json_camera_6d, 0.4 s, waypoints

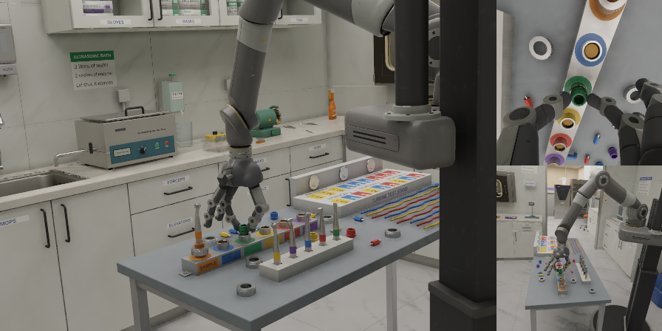R -12 150 1506, 4 98 20, -84 -8 54, 23, tips 0 -25 175, 30 95 176, 0 22 178, -30 101 174. Base. Camera 1338, -6 -98 -19
{"arm": {"position": [-0.012, 0.150, 1.506], "rotation": [-0.547, 0.188, -0.815, -0.836, -0.077, 0.543], "gripper": 0.023, "thumb": [0.000, -0.025, 0.175], "index": [0.030, 0.095, 0.176], "middle": [0.000, 0.022, 0.178], "ring": [-0.030, 0.101, 0.174]}, "base": [0.000, 0.000, 0.000]}

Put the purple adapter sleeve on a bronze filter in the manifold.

{"arm": {"position": [-0.009, 0.131, 1.549], "rotation": [-0.547, 0.190, -0.815, -0.835, -0.067, 0.546], "gripper": 0.059, "thumb": [0.000, -0.043, 0.175], "index": [0.030, 0.120, 0.160], "middle": [0.000, 0.040, 0.178], "ring": [-0.030, 0.121, 0.160]}, "base": [0.000, 0.000, 0.000]}
